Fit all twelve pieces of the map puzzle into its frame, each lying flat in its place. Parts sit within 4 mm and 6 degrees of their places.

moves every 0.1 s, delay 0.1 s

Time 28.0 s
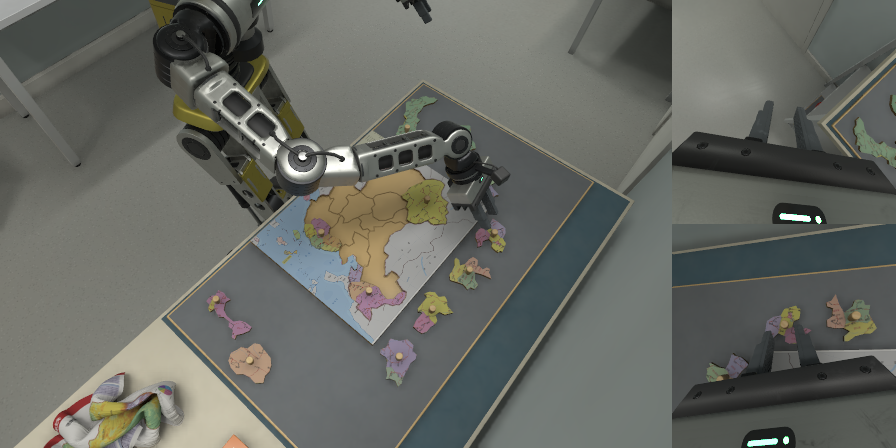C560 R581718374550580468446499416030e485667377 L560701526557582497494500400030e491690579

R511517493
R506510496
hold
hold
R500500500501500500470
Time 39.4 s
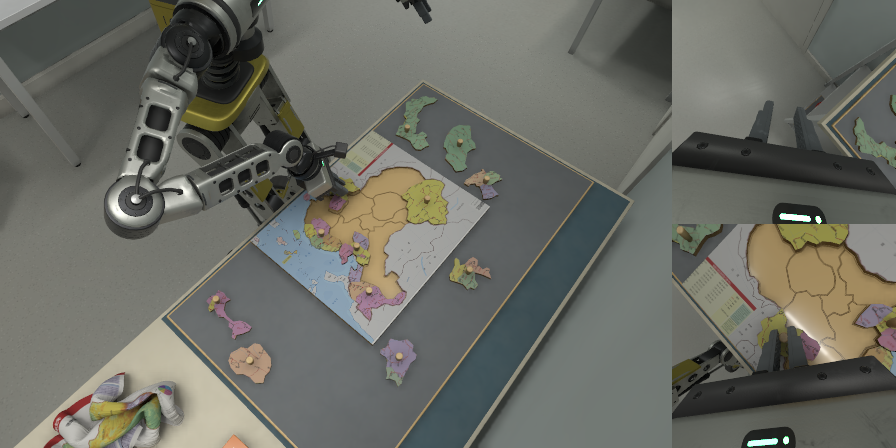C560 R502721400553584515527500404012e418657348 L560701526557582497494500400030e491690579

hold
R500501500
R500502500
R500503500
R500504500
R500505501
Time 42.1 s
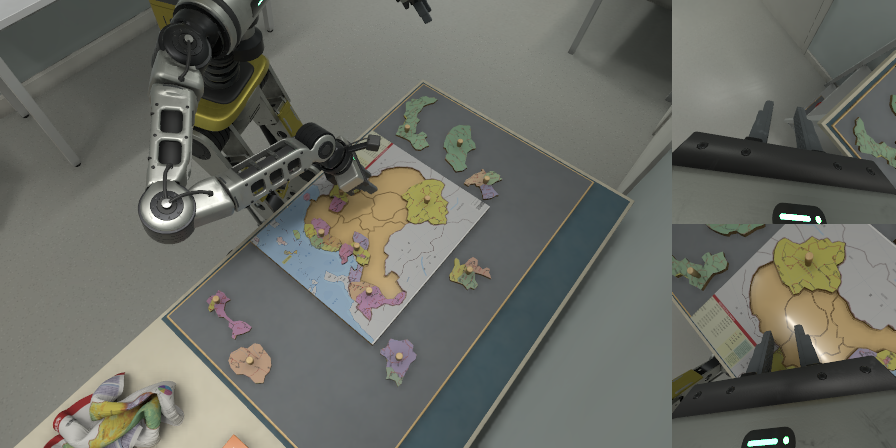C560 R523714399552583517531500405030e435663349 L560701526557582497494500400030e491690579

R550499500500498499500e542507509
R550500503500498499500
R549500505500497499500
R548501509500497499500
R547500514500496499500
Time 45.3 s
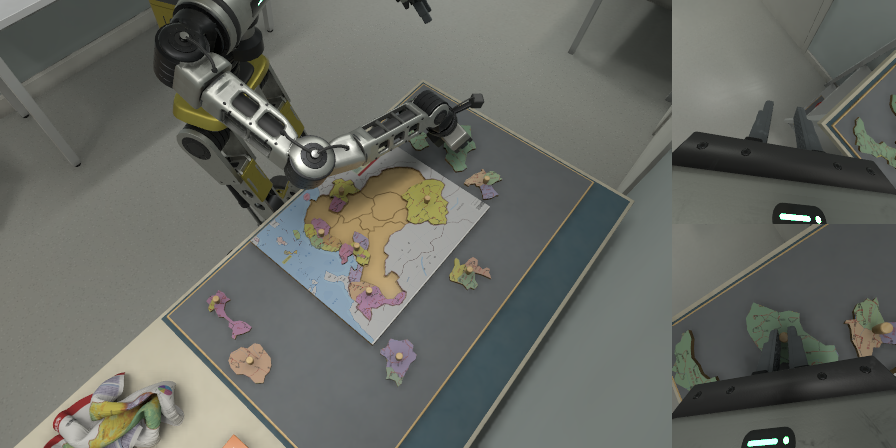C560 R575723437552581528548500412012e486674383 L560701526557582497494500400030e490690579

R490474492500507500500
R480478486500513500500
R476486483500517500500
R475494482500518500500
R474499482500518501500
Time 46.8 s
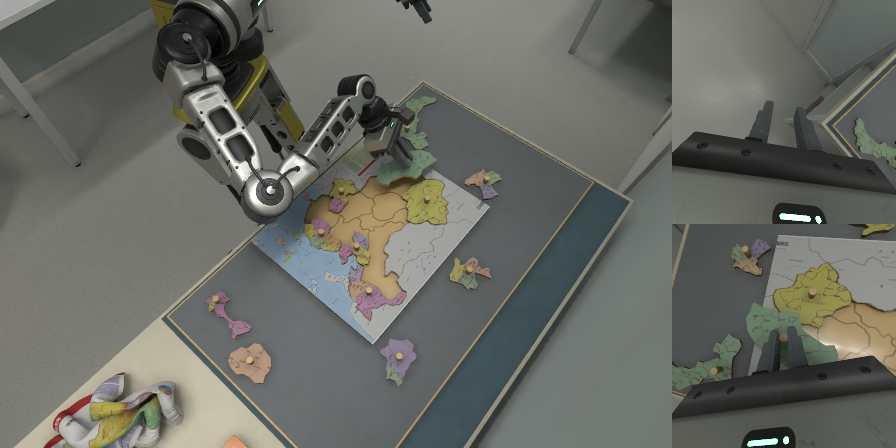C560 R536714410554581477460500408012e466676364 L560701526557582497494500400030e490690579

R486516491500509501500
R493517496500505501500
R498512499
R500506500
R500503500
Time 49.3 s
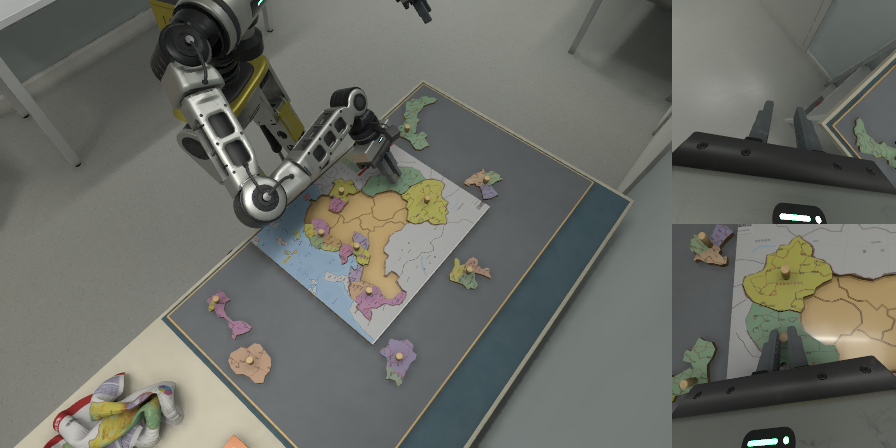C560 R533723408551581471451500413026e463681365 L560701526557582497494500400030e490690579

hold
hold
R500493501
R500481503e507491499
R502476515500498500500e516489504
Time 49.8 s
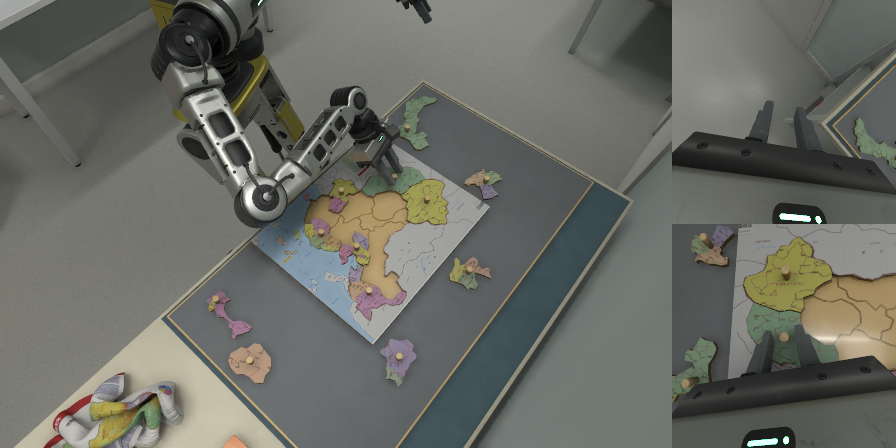C560 R533720409551581471451500413030e465679365 L560701526557582497494500400030e490690579

R504481534500495500500e529485512
R506490549500492501500e539482521
R507496554500491501500e540482527
R506501554500492500500e536488532
R506502554501492500500e532489534
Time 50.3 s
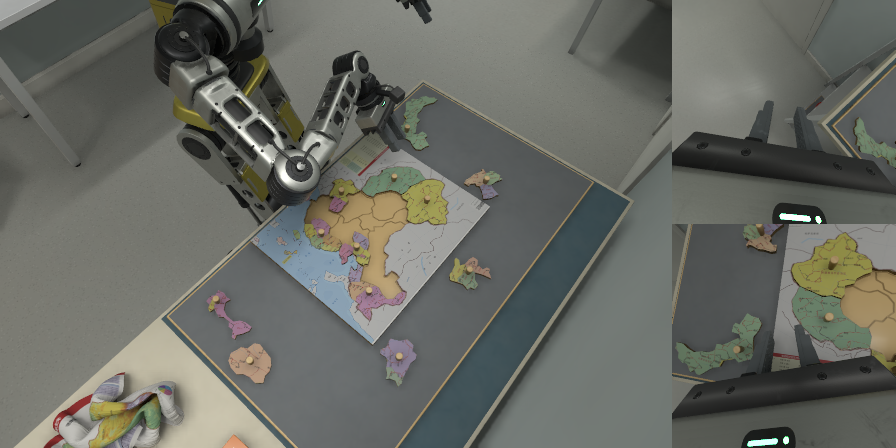C560 R536715433554581478463499407030e483671377 L560701526557582497494500400030e491690579

R505502548501492500500e527489532
R504501537500494500500e519493526
R502501523500496501500
hold
R501500502
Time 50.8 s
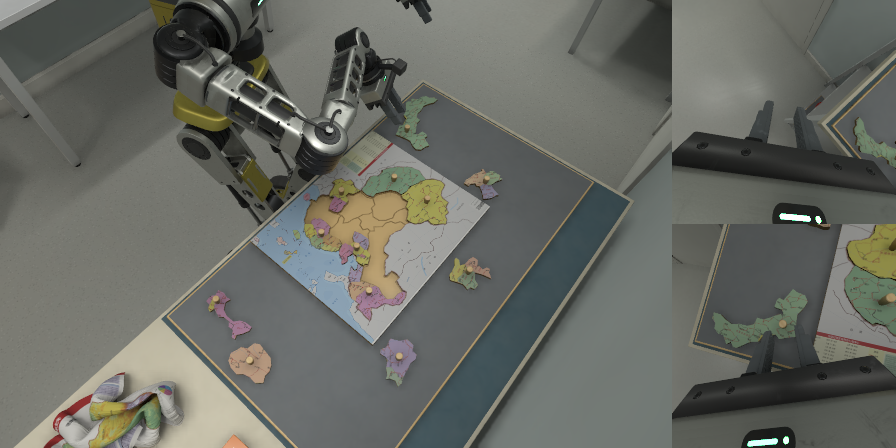C560 R538715449555582483472499404030e492668388 L560701526557582497494500400030e491690579

R500500500
R500500500
R504506499
R511516497
R514521496
R514520496
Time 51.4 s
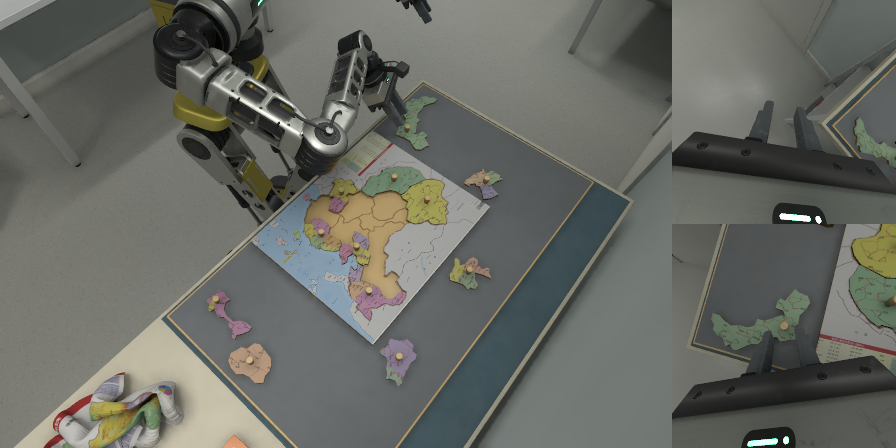C560 R541720449555582483471499404030e491670389 L560701526557582497494500400030e491690579

R510514498
R505507499
hold
hold
R499500500500500500470
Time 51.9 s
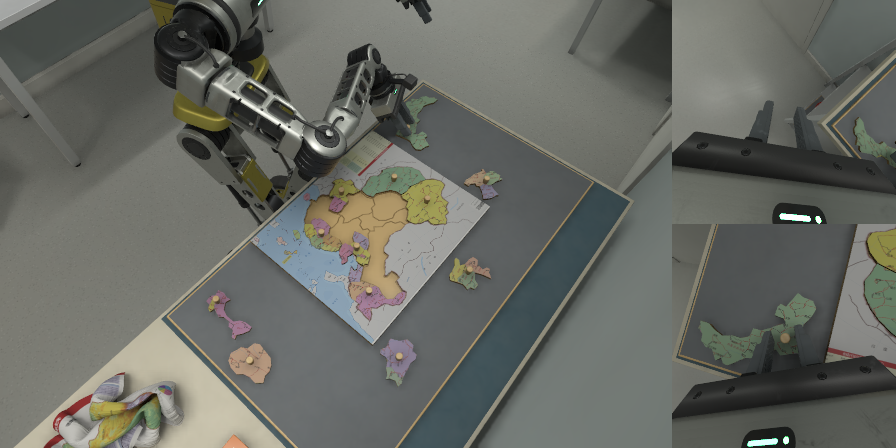C560 R544725448555582483472500404030e491672389 L560701526557582497494500400030e491690579

hold
hold
hold
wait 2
R500488500
R499476497
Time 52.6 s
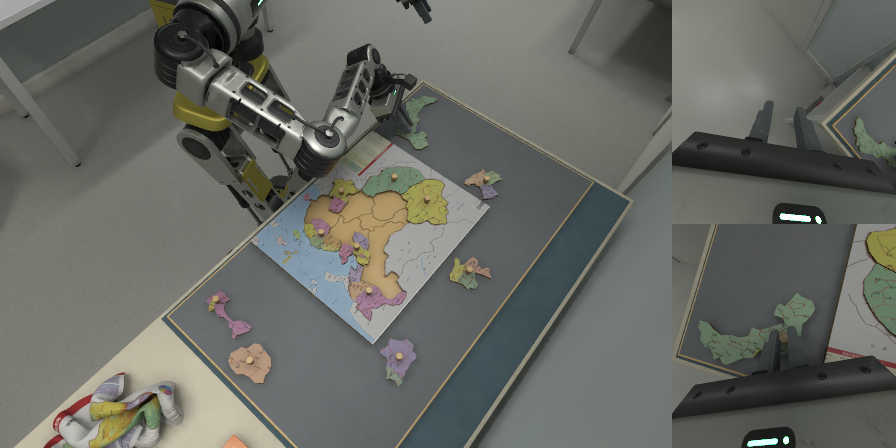C560 R544724448555582483472499404012e491671389 L560701526557582497494500400030e491690579

R496473483
R492477467500499500500
R489486455500498500500
R488495451500498500500
R488500450499498500500e466490459
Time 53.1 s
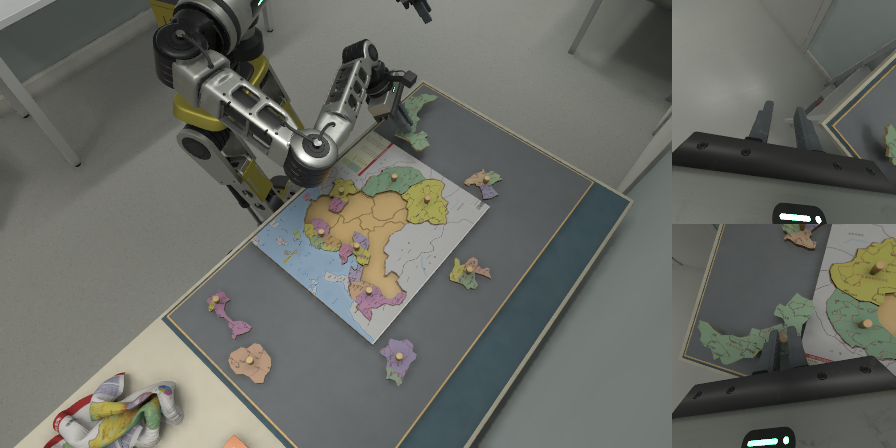C560 R540713433555582485473500404012e482665372 L560701526557582496494500400030e491690579

R488500450e463488462
R487500450500498500500e459489466
R487500450e455490468
R487501450500498501500e454489472
R487500450e454488477
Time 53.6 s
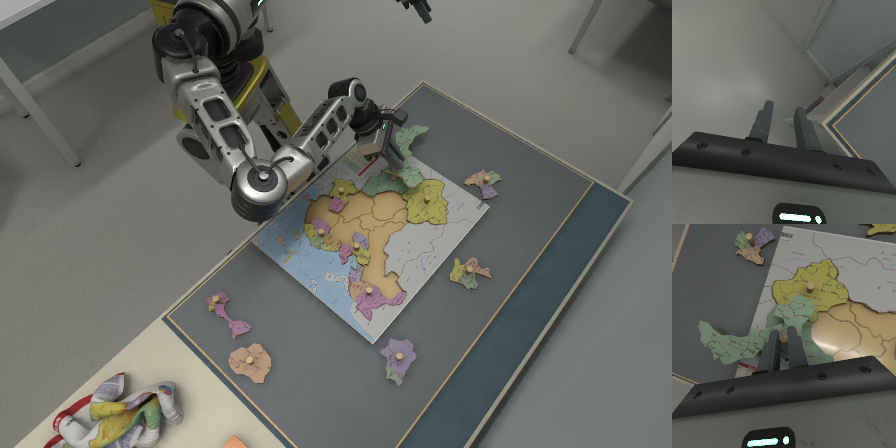C560 R533713406556582486477499403012e459659354 L560701526557582496494500400030e490690579

R487500450500499500500e453488481
R487500450500498500500
R488500450500498500500
R488500450500498500500
R487500450
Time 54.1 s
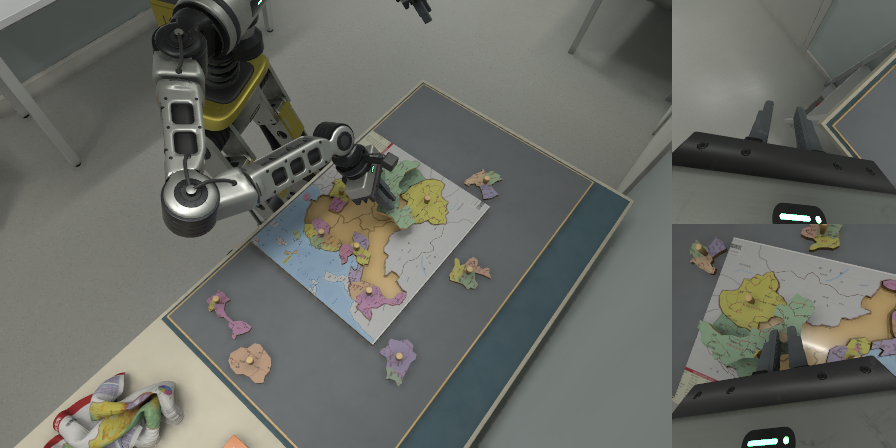C560 R526713380556582488480499402012e435653347 L560701526557582496494500400030e490690579

R487500450500498500500
R487501450500498500500
R488503453
R491510464500499500500
R494516476
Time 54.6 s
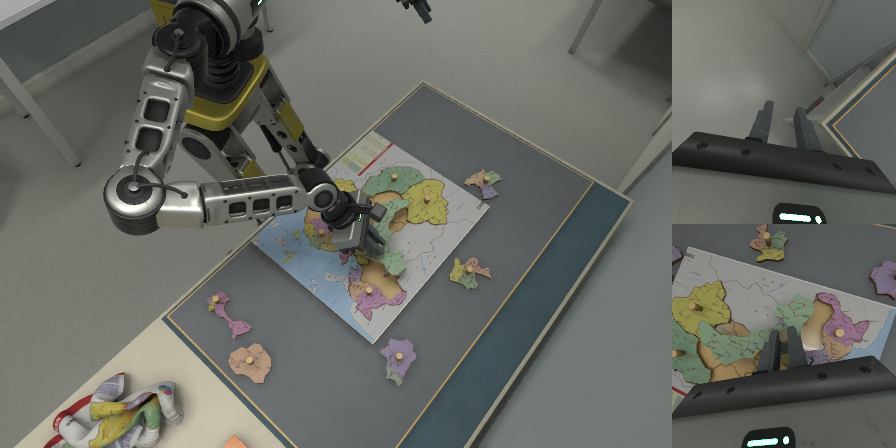C560 R520714356556582490483499401012e421650347 L560701526557582497494500400030e490690579

R497517488
R499512497
R500507501
hold
hold
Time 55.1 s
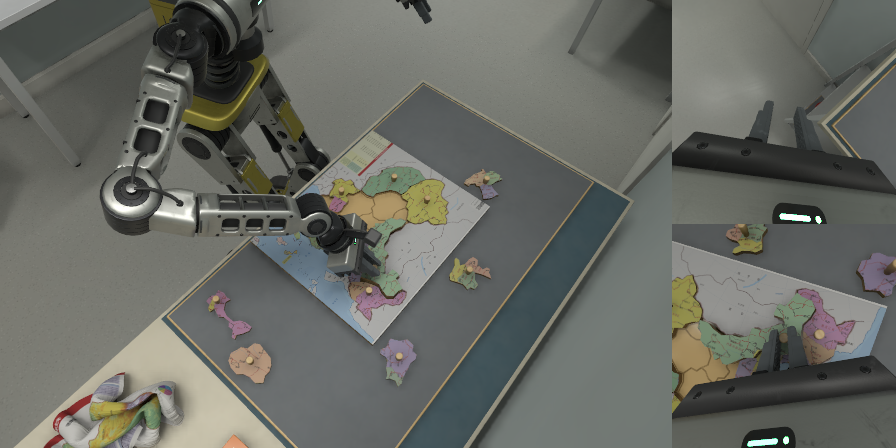C560 R518721349556582490483499401012e420651347 L560701526557582497494500400030e490690579

hold
R500500500
R500501499
R500502499
R500504500
R500505500
R500505499
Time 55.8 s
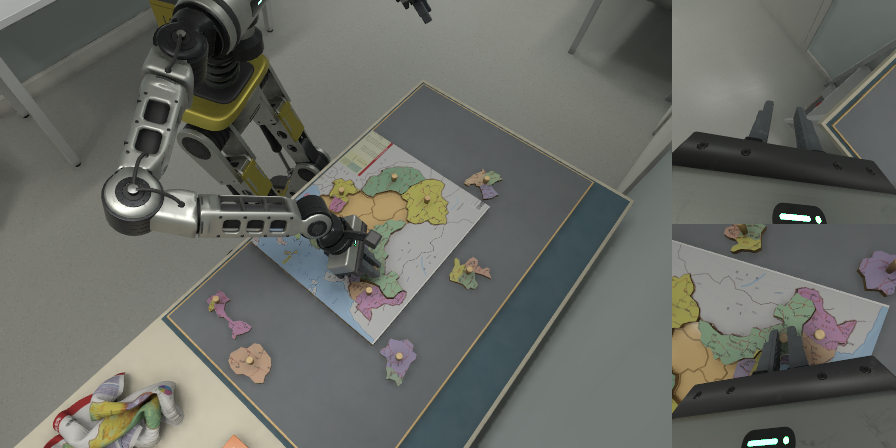C560 R519722349556582490484499401012e421652347 L560701526557582497494500400030e490690579

R500503499
hold
hold
R500501500500500500518
hold
hold
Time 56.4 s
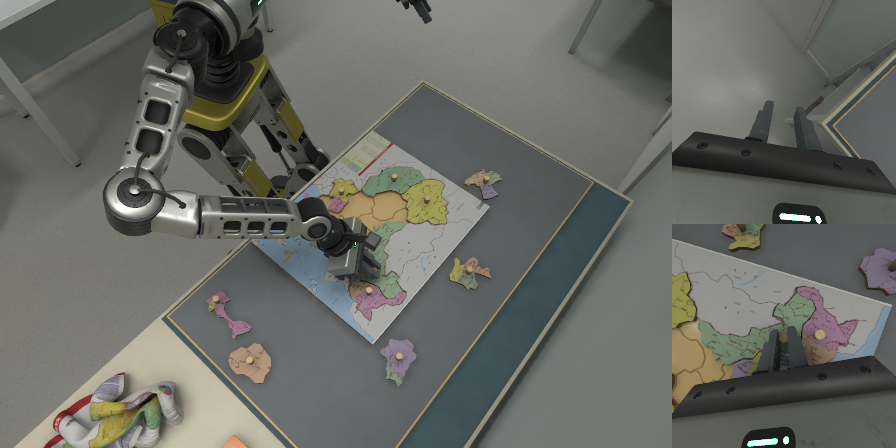C560 R519723349556582490484499401030e421652347 L560701526557582497494500400030e490690579

hold
R500493499
R500481497
R501476485500502500500
R503481466500504500500
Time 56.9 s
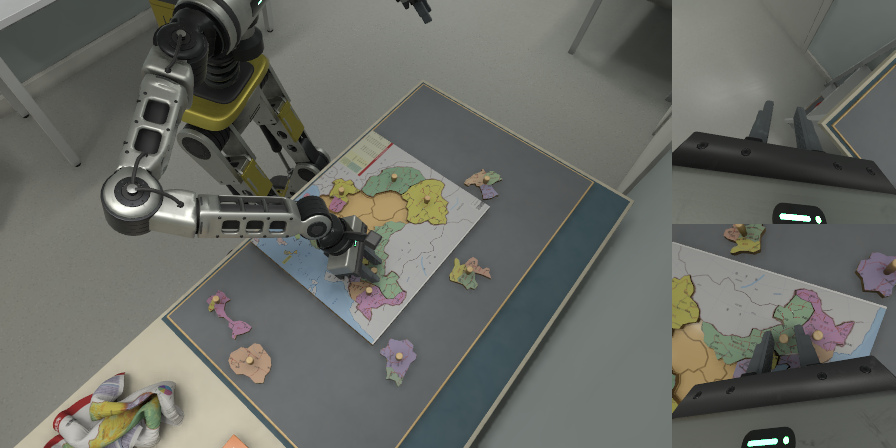C560 R519718348556582490483499401030e419650347 L560701526557582497494500400030e490690579

R505490450500506500500
R506497445500506500500e511497498
R506500445500507500500
R505501446500507499500
R504502453500506499500
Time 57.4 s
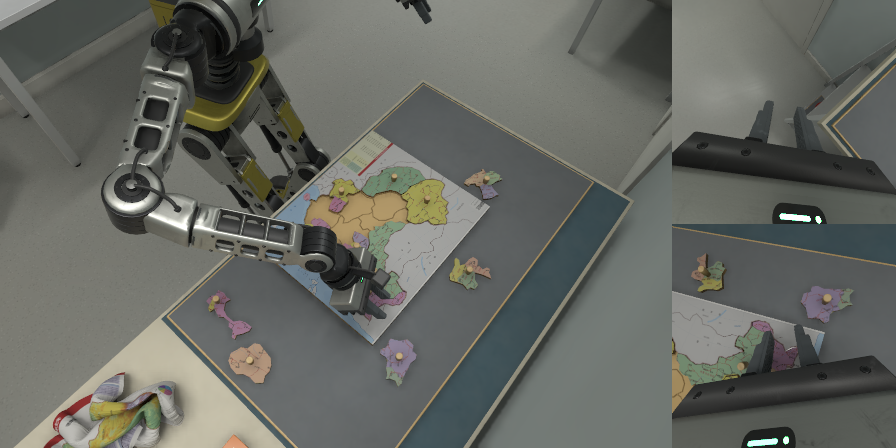C560 R521714321555582484472500404030e425650346 L560701526557582497494500400030e491690579

R503502463500504500500
R502501476500503500500
R501500489
hold
hold
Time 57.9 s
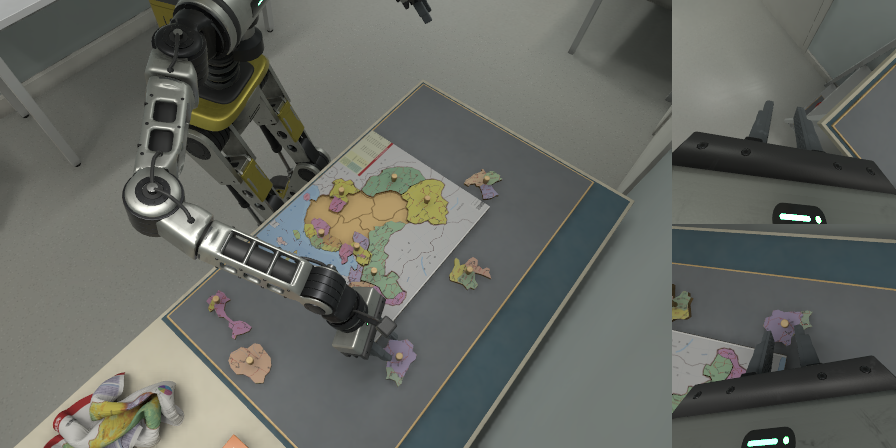C560 R522715307554582481467500406030e429651346 L560701526557582497494500400030e491690579

R507511498
R513520495
R515523495
R512518496
R507511498
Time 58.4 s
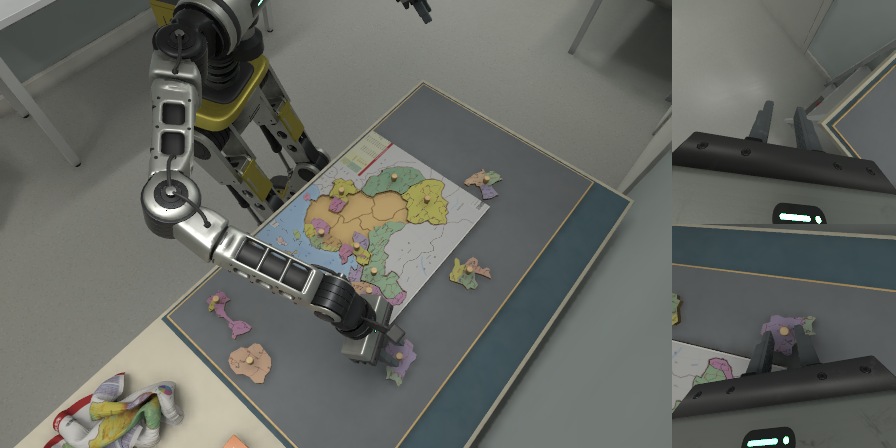C560 R527723306554582481467500406030e437655347 L560701526557582497494500400030e491690579

hold
hold
R500499500500500500470
R500500500
R500500500
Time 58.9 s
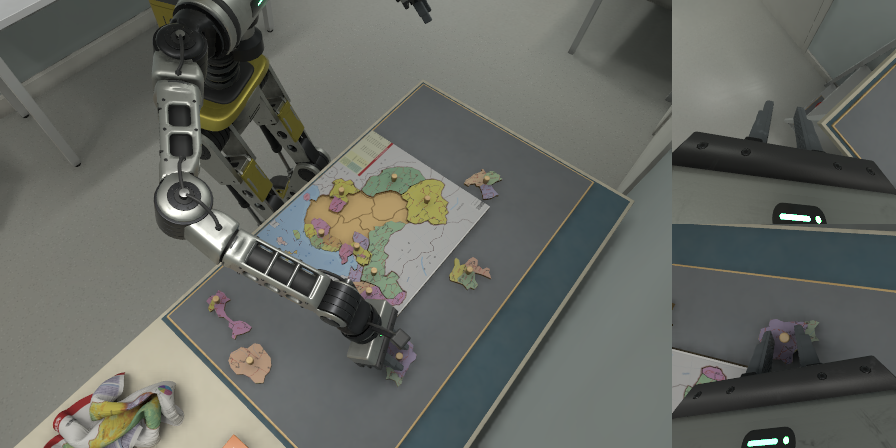C560 R529724305554582481467500406014e439656347 L560701526557582497494500400030e491690579

hold
hold
hold
R500488501
R499477504
R497473516500503500500
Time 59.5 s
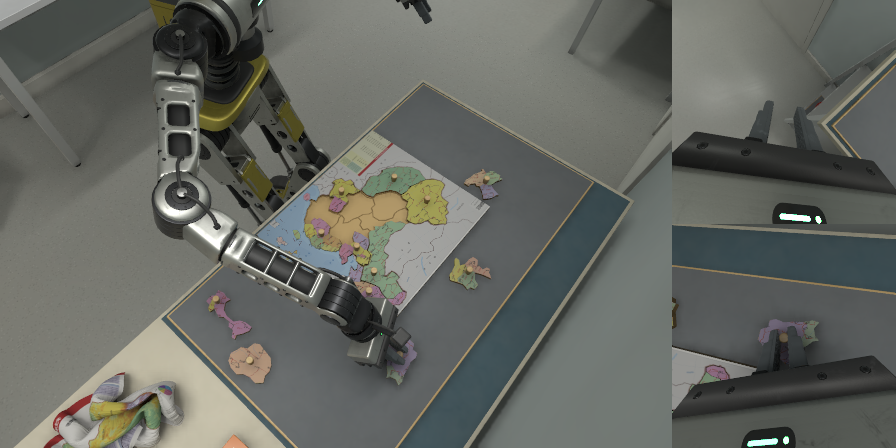C560 R528720306554582481467500406012e437654347 L560701526557582497494500400030e491690579

R494478531500506500500
R491486541500508500500
R490494546500509500500
R490500549500509500500
R491501550500509500500
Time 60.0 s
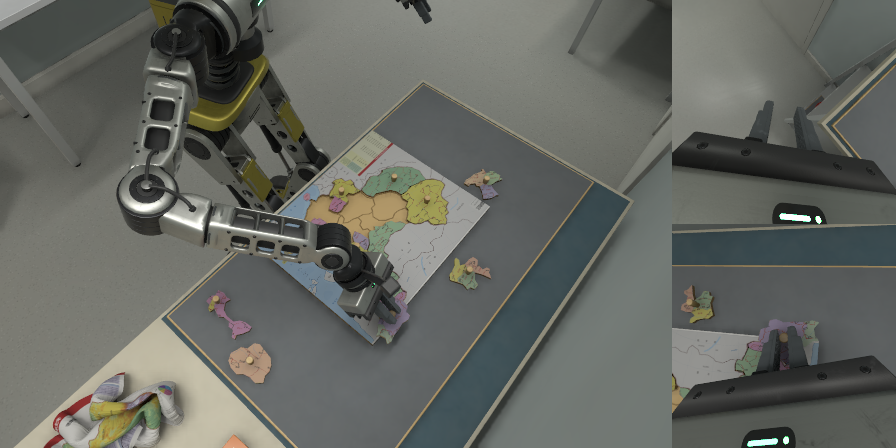C560 R524713327551582473454499411012e427650346 L560701526557582497494500400030e491690579

R490501549501510500500
R490500549501510500500
R490500549501509500500e509500500
R490501549500509500500
R490500549500509500500
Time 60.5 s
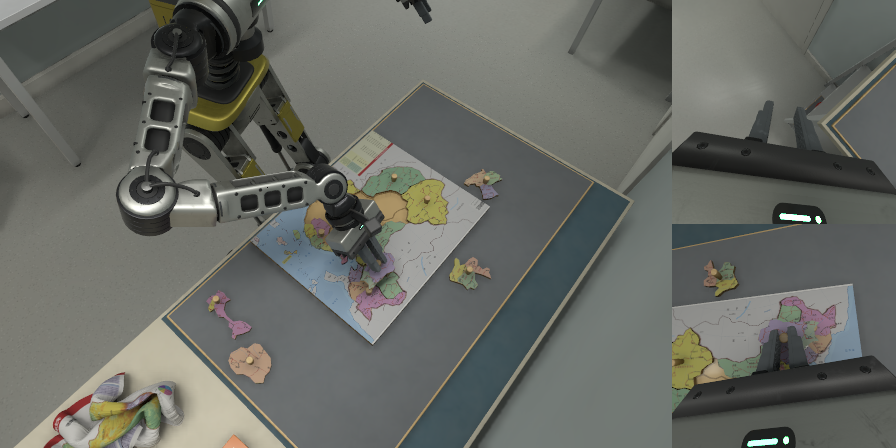C560 R519713351547582466441500419012e427650346 L560701526557582497494500400030e491690579

R490501549501509500500
R490500549501510500500
R490501549500510500500
R490501548500509500500e542510510
R490503546500508501500
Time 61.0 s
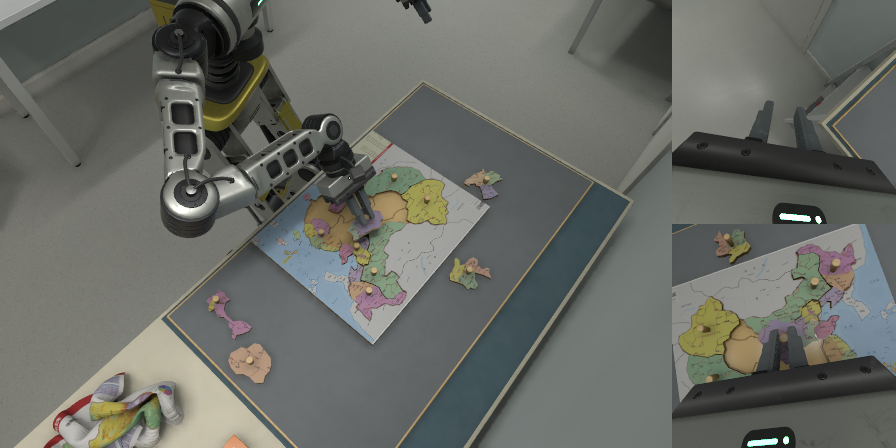C560 R513713380540582458427500432012e446656349 L560701526557582497494500400030e491690579

R492510535500507501500
R495517523500505500500
R498517510
R499513503
R500507500
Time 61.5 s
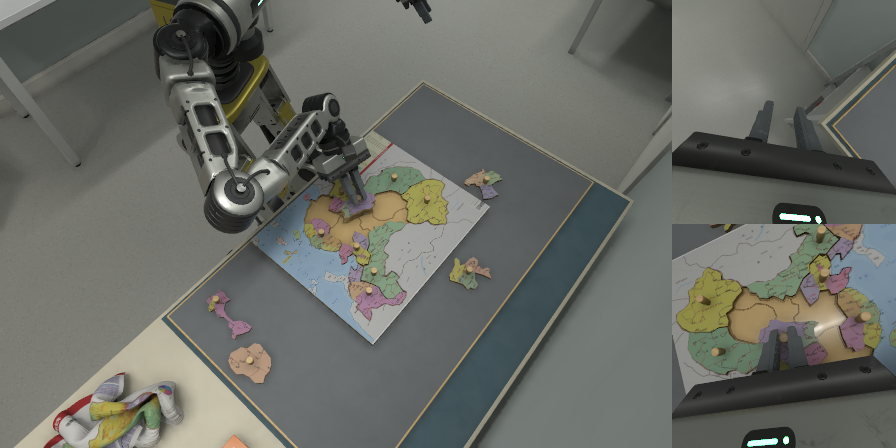C560 R511719391536581455422500437012e456662353 L560701526557582497494500400030e491690579

hold
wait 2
R500501500
hold
R500502501
R500503501
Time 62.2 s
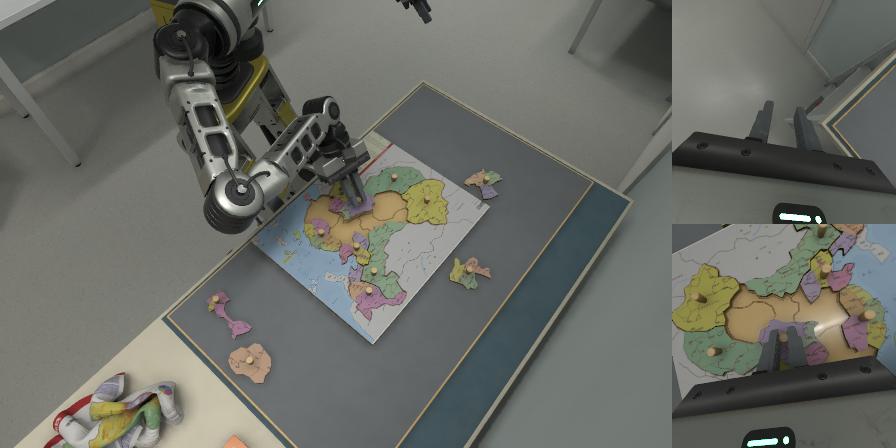C560 R511721391536582455422500437012e456663354 L560701526557582497494500400030e491690579

R499505501
R499506500
R499504500
hold
hold
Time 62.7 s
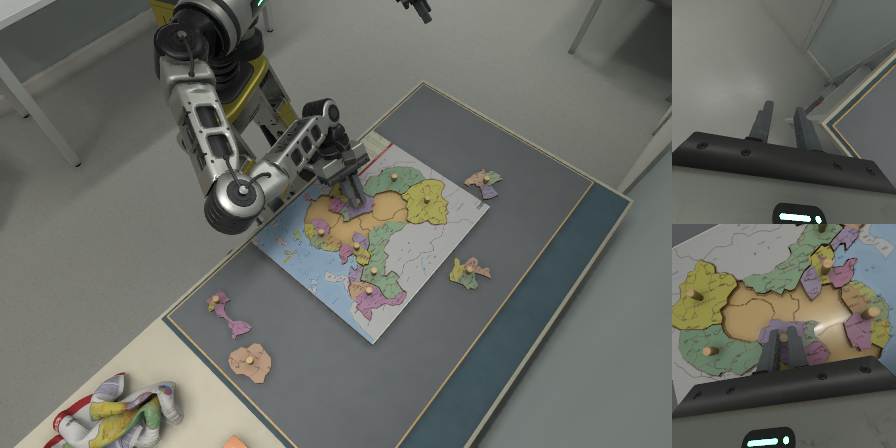C560 R511723391537582455422500437012e456664354 L560701526557582497494500400030e491690579

R500501500500499500518
hold
hold
hold
R500493500
R499482500500501500500
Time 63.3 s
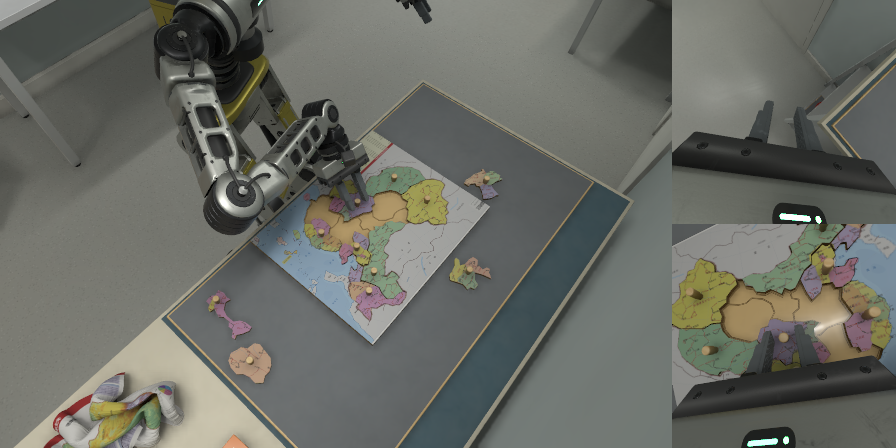C560 R511723391537582455423500436030e456664354 L560701526557582497494500400030e491690579

R494477491500505500500
R484480477500511501500
R475487466501515501500e471485488
R471494463501517501500
R470499462501518500500
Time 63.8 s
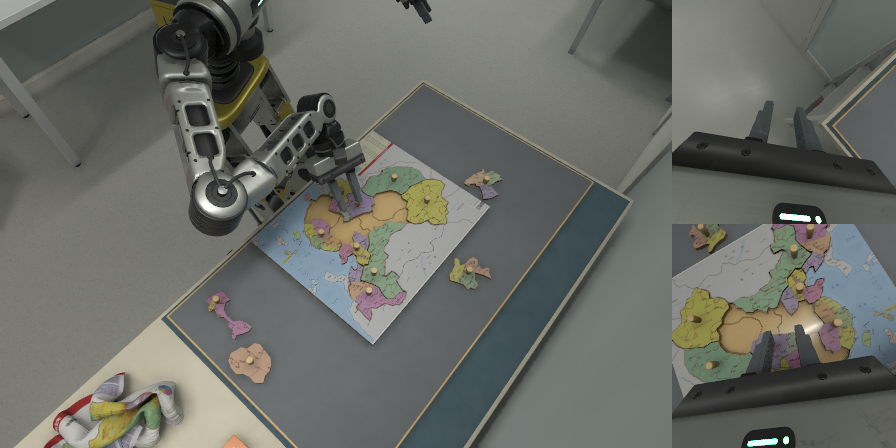C560 R503714381528582451413500450030e445657349 L560701526557582497494500400030e491690579

R468501463501519500500
R466501465501519500500
R464501467501518501500
R461501469501518501500
R459501470501518500500
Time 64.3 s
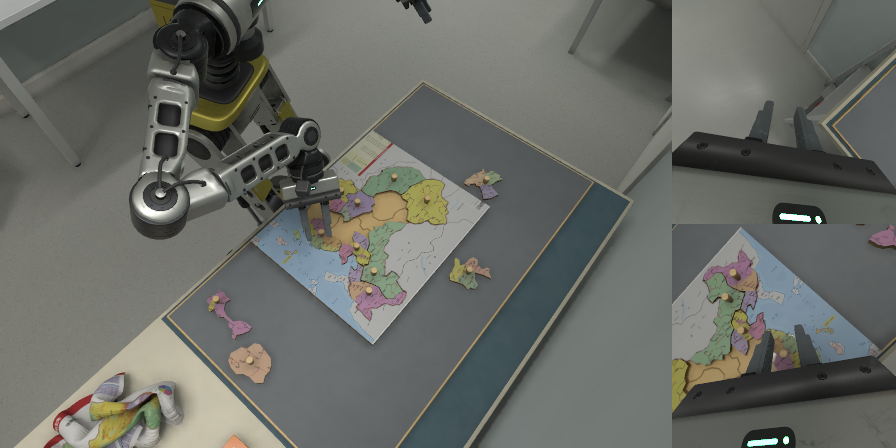C560 R485714362510583446402500482030e423653347 L560701526557582496494500400030e491690579

R457501473501518500500
R455502475501518500500
R454501476501518500500
R452501477501518500500
R452501480501517500500
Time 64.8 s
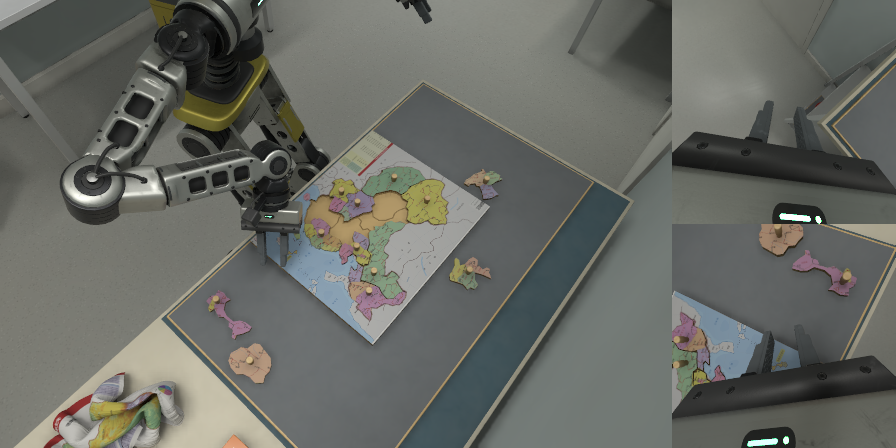C560 R461714348492585447401500515030e400644352 L560701526557582497494500400030e491690579

R453501482501517500500
R459501485501514500500e470488518
R469501488501511500500e476493515
R481501493501507500500
R491500497
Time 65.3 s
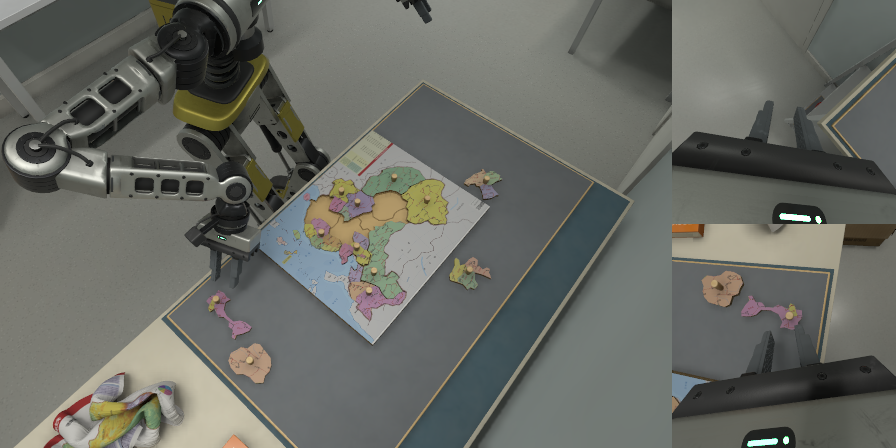C560 R440715340479585452408500540030e386638360 L560701526557582497494500400030e490690579

hold
hold
hold
R499506496
R497513492
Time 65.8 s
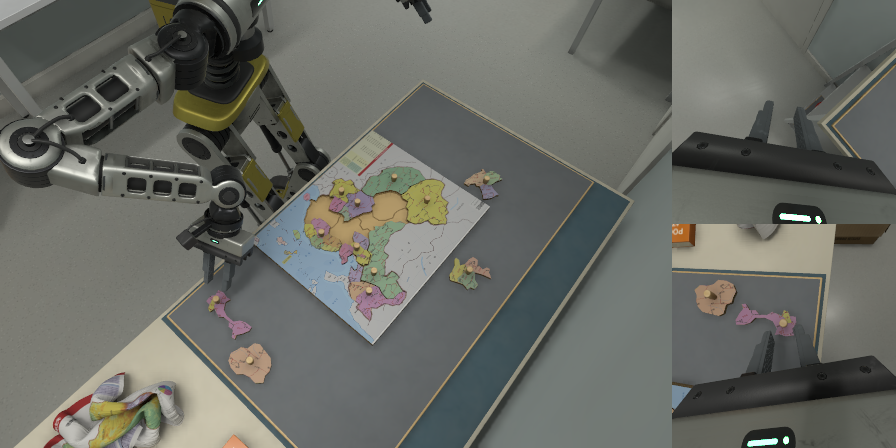C560 R439716339479586453409500541030e385638360 L560701526557582497494500400030e491690579

R496518490
R496519489
R497516491
R497511493
R498506497
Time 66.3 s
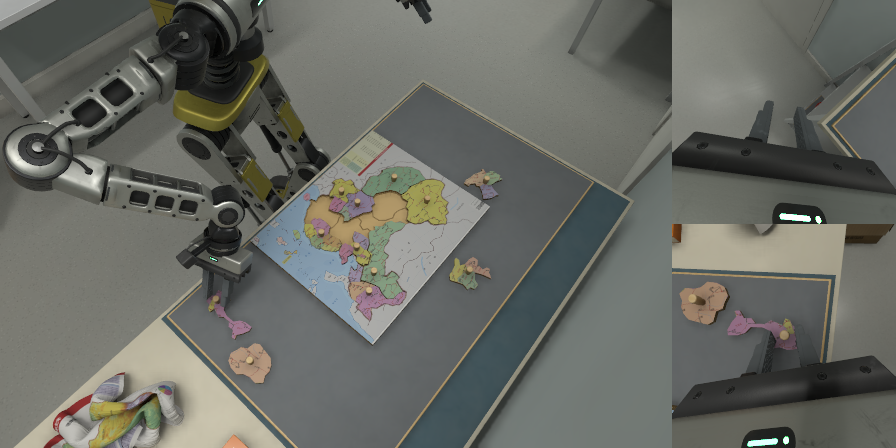C560 R437724334478586453409500541030e388639358 L560701526557582497494500400030e491690579

hold
hold
R500499500499500500470
hold
R500500500500500500500
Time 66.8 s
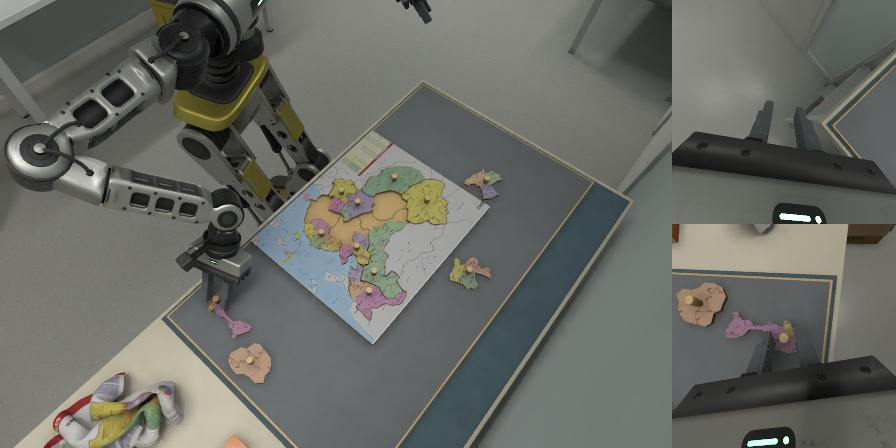C560 R436725334479585452409500541012e388639358 L560701526557582497494500400030e491690579

hold
hold
hold
R501488500
R504477502500499500500
R516474509500494500500
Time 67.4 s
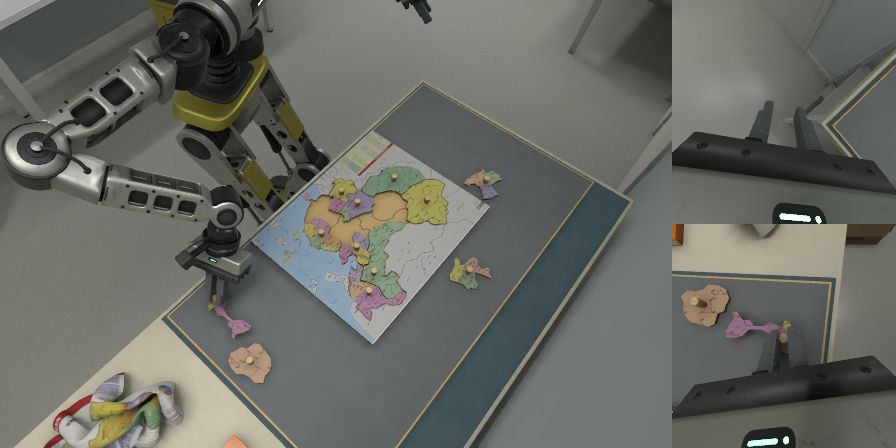C560 R437720334479585452409500541012e386638360 L560701526557582497494500400030e491690579

R530478516499489501500
R540486521499486501500
R545495523500484500500
R547499524500483500500
R547500525500483500500
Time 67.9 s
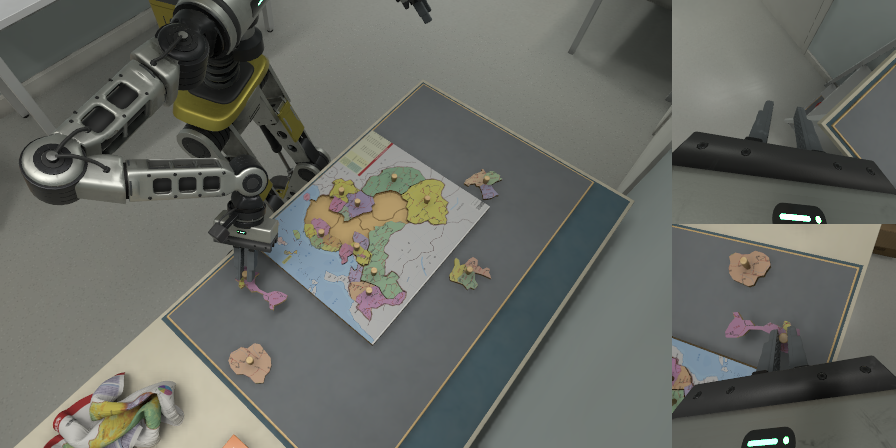C560 R458713345491585448401500516012e398643353 L560701526557582497494500400030e491690579

R546500526500483500500
R546500526500483500500
R546500526500483499500
R546500527500483499500e545511494
R545500528500483500500
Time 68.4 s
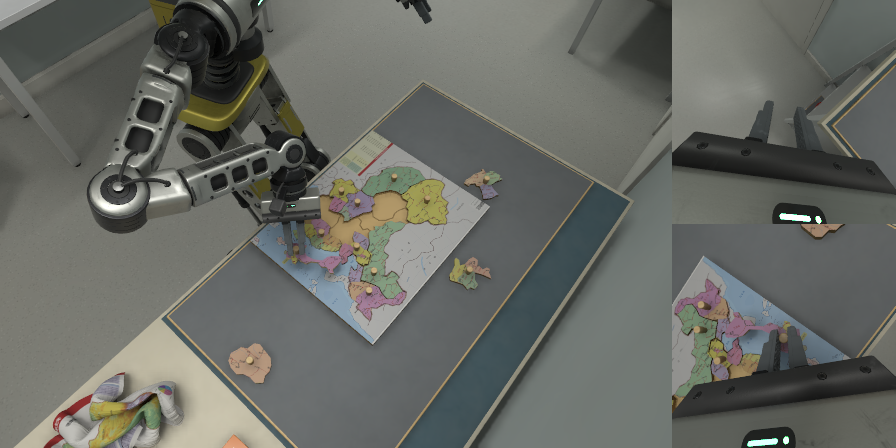C560 R482714359508585448401500485012e421652347 L560701526557582497494500400030e491690579

R546499528500483500500
R545500528500483500500
R545500528500483500500
R544501529500483500500
R542502528500484499500
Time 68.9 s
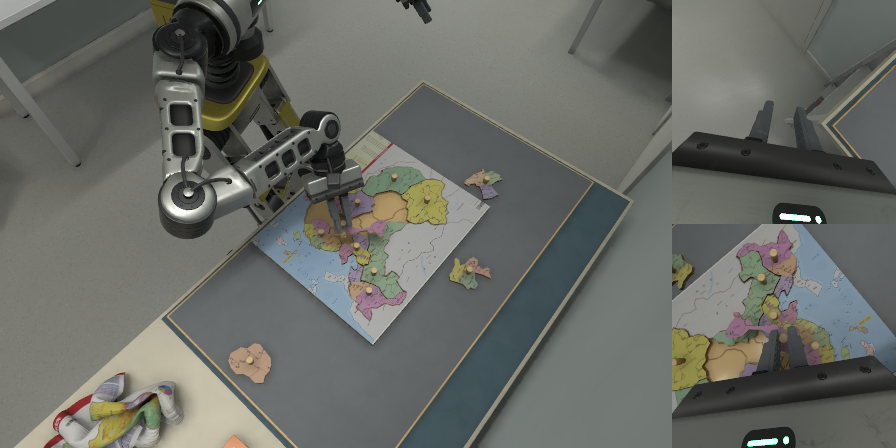C560 R507714374523585453411499455012e444657349 L560701526557582497494500400030e490690579

R532509522500488499500e528505508
R520516514501492500500
R509517506501496500500
R503513502
hold
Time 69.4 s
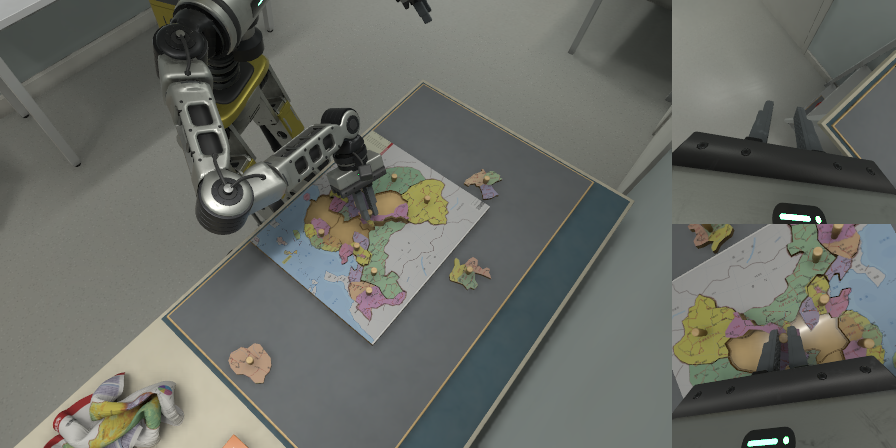C560 R517720381530585457418500443012e453660352 L560701526557582497494500400030e491690579

R500502500
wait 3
R499501499
R499502499
R499503500
R500503500
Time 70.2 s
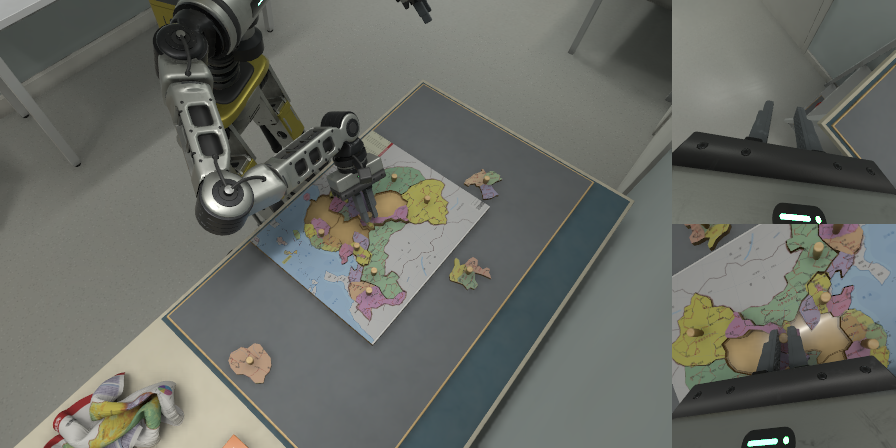C560 R516721380530585457417500444012e453661352 L560701526557582497494500400030e491690579

R501504500
R501505500500501500500
hold
R500501500
hold
